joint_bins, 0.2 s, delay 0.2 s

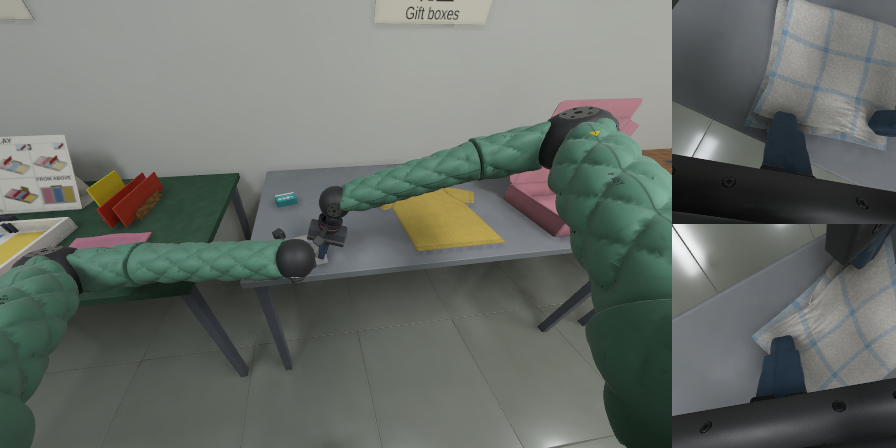R joints 102 32 -116 116 90 -56 -88, 658 -1 16, 3 21 -98, 17 96 21, 0. L joints 70 39 -89 135 36 -105 106, 605 89 18, 57 16 -81, 29 -96 1, 0. Torso joints 580. Base. Camera 148 -7 551, 78 -6 -62, -8 -100 0

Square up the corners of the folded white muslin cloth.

128 128 128 128 128 128 128 0 128 130 128 129 128 129 127 0 128 128 128 128
